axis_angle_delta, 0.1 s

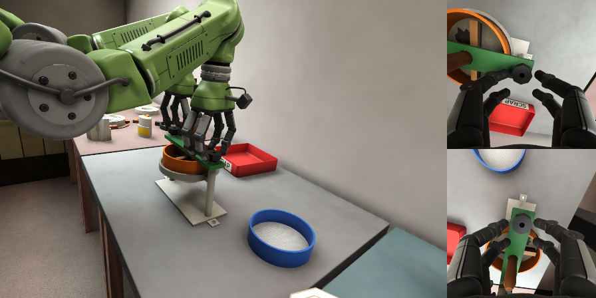R 430 -88 168, 0 0 -100, -96 -27 0, 40, tips 18 -28 147, 18 28 146, -18 27 146, -18 -28 146. L 446 94 168, 1 0 -100, -24 97 0, 40, tips 18 28 147, 18 -28 147, -18 -27 147, -18 28 147. Base. Camera 161 -502 355, 56 75 -34, 82 -56 11

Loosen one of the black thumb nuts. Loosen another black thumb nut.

right position: 0.8 0.1 0.0; rotation: 0.00 0.00 -1.00 26.7; gripper: 4.0; thumb: 0.0 0.0 -0.1; index: 0.0 0.0 0.0; middle: 0.0 0.0 0.0; ring: 0.0 0.0 0.0
left position: 0.0 -0.9 0.0; rotation: 0.00 0.00 -1.00 28.0; gripper: 4.0; thumb: 0.0 0.0 0.0; index: 0.0 -0.1 0.0; middle: 0.0 0.0 0.0; ring: 0.0 0.0 0.0
base: 0.0 0.0 0.0
